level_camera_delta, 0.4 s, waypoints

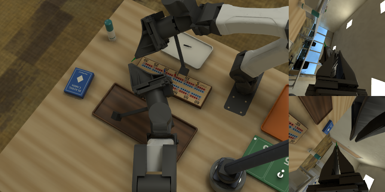R -115 1108 678, -91 41 -9, -26 -71 -65, 3. L -132 1088 627, -23 -19 95, -26 -93 -25, 13. Camera 2055, -8 89 44, 100 9 0

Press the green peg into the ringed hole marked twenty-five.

R506555516532487457497
